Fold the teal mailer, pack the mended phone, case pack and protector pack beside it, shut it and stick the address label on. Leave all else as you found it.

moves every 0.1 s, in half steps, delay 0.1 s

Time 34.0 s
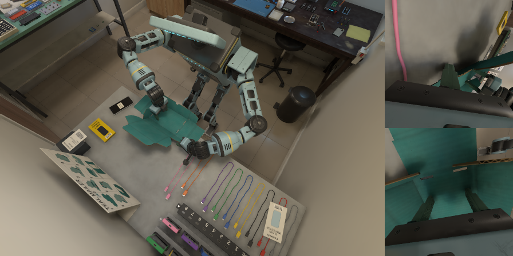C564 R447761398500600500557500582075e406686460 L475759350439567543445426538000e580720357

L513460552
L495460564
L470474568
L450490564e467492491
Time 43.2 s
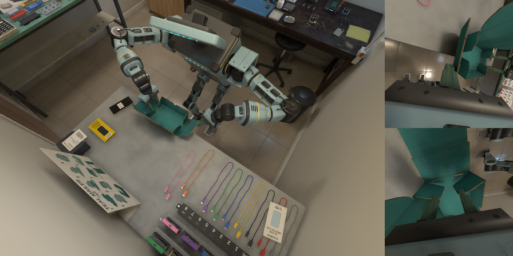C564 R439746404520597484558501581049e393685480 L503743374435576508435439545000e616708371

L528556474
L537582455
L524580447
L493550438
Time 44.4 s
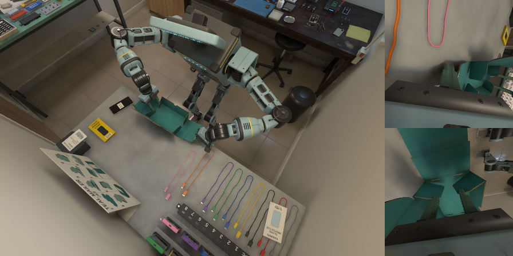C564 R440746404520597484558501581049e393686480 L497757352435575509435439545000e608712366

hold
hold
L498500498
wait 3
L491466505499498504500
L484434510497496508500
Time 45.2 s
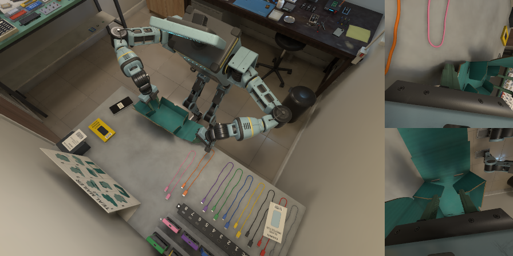C564 R440746404520597484558501581049e393686480 L497757351435575509435439545000e608712366

L473426518497494510500
R497520504504500501491 L460438525499494510500
R500520502 L458456528501494510500
R502522502502500500486 L460472527500494512524
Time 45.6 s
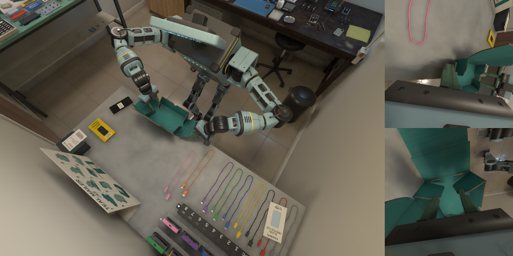C564 R440747404520597485558501581044e393686480 L492743355430571505438435544000e606710365

R502520502 L460486527498494512500
R500518502502500502490 L458498528499494510540e471502488
R500518502 L458512528499496506536e470502486
R500514502 L458522528499498506540
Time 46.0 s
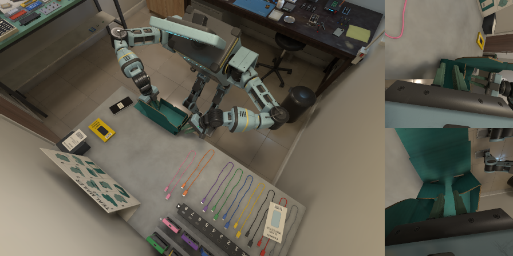C564 R440749404520597485558501581018e393686479 L483739361424565500441431541026e602710362

L462526527499496504529
L464524525498496502507
L464518525495498495500
L469516522494500489500
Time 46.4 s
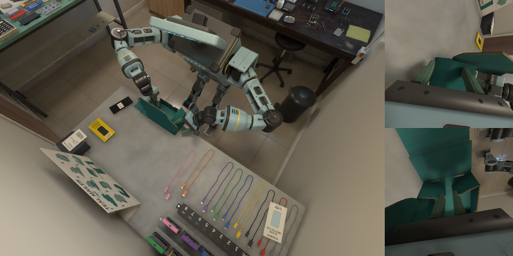C564 R440749403520597485558501581019e393687479 L475743367422563498442429540062e594713360

L475514517488502482500
L487516508483502475500
L493518503480500471500
L496518501478500469493
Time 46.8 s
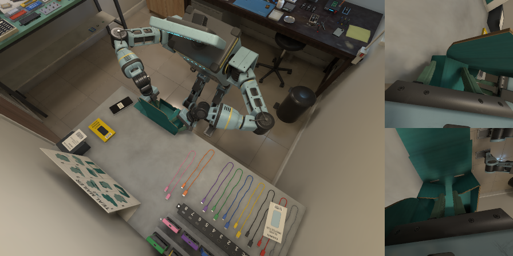C564 R440749403520597484558501581019e393686479 L470746370430571492434440546062e584713356

L498518502479500467500e435474491
L498516500479500467489e434470493
L500514498479500467500
L502514498479500467494
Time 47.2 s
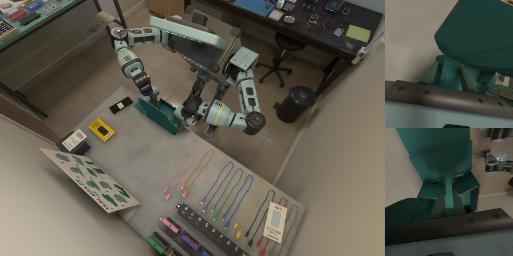C564 R440749403520597484558501581019e393686479 L469749371447582479423465554051e571708354

L503512496479500467500
L503512496479500467492
L505510497479498467494
L505508497476500468500
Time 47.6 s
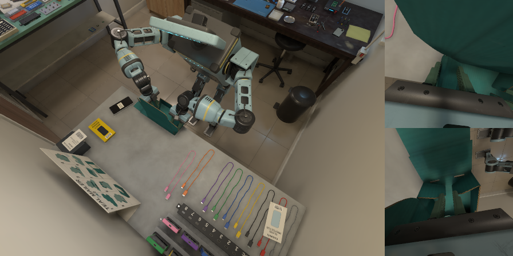C564 R440749404520597484558501581019e393687479 L470751370468588465418493557038e557703355

L507506495473502478500
L509506493469502488490
L509506491468504499490
L509504491470506510485
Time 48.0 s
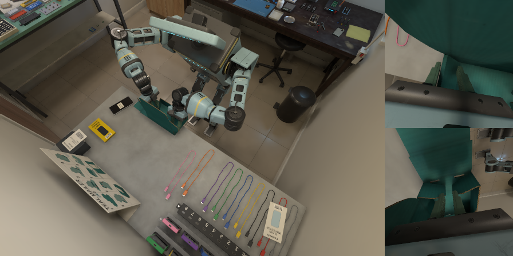C564 R440749404520597484558501581019e393687479 L471753369482583448420518556039e546700357

L507506495477506517500
L505502495483504520471
L505500495494502515500
L505500497503502510500
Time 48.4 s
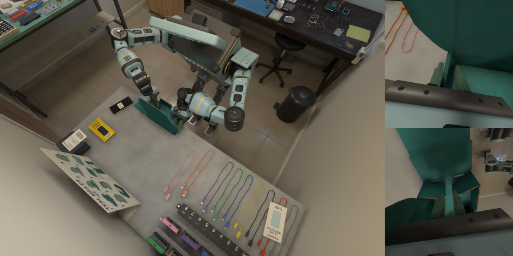C564 R440749404520597484558501581019e393687479 L473753368471570434419520556022e548701356

L503500496505500509500
L501498494505498509500
L501498494505496509500
L503498494505496507500
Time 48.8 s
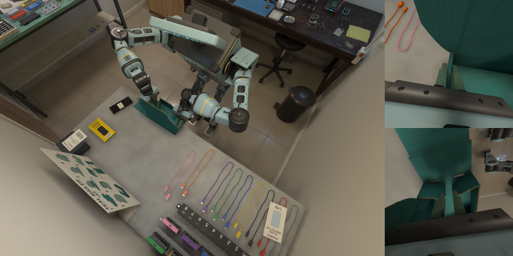C564 R440749404520597484558501581019e393687479 L473752368464569438419510558011e553702355

L503498492502498502500
L501500492
L501500494
hold
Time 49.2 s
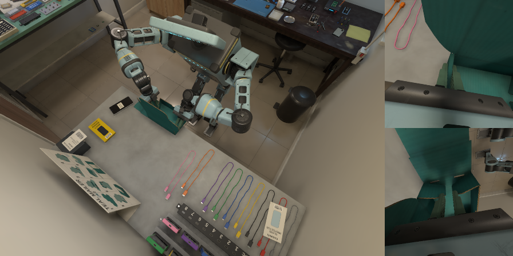C564 R440749404520597484558501581019e393687479 L473752368460570440419504558009e556703355

L501504494497496495507
L503516492493496491500
L503530492488498484500
L505538495492498487507
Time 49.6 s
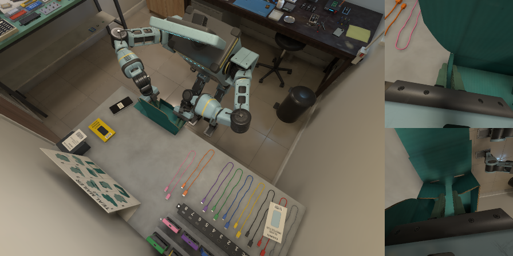C564 R440749403520597484558502581018e393687479 L474753368462569438419507558011e555703355

L505548495497498492507
L505548493501496494507
L503544492
L503540492497498495507
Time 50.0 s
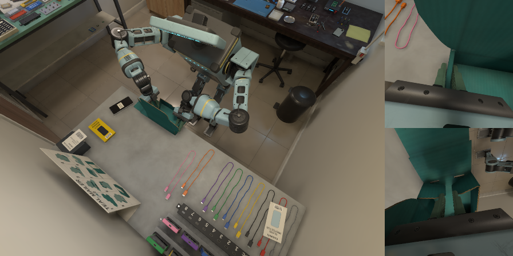C564 R440749404519597484558502581019e393687479 L474756368464570438419510558014e553704355

hold
hold
hold
L499526490494498499516
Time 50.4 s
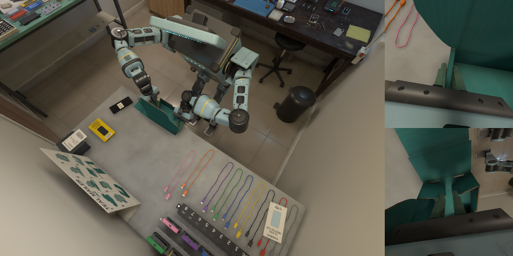C564 R440749404519597484558502581019e393687479 L474757368465570438419511558014e553704355

L499518492
L495496489
L495478491494498499500e494478501
L502452502507496491500
